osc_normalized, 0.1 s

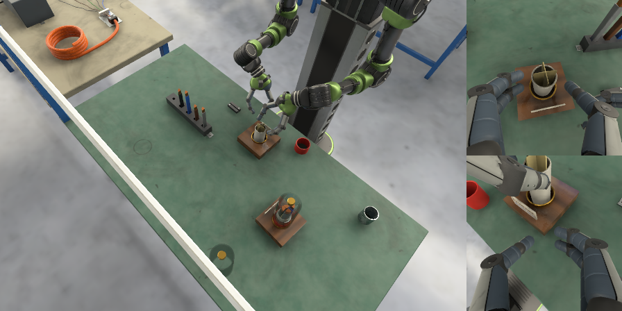R 408 -14 63, 49 47 -73, 70 -71 1, 31, tips 0 -25 145, 12 24 147, -12 24 146. L 469 76 106, 72 -19 -67, -25 -97 0, 64, tips 0 41 146, 12 -40 147, -12 -40 147. Base. Camera 1062 469 1039, -37 -35 -86, -72 69 3

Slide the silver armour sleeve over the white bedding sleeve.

[0.000, 0.000, 0.000, 0.000, 0.000, 0.000, 0.51, 0.000, 0.000, 0.000, 0.000, 0.000, 0.000, 0.000, 0.000, 0.000, -0.028, 0.108, 0.045, 0.006, 0.036, 0.076, -0.11, 0.000, 0.000, 0.000, 0.000, 0.000, 0.000, 0.000, 0.000, 0.000, 0.000, 0.000, 0.000]
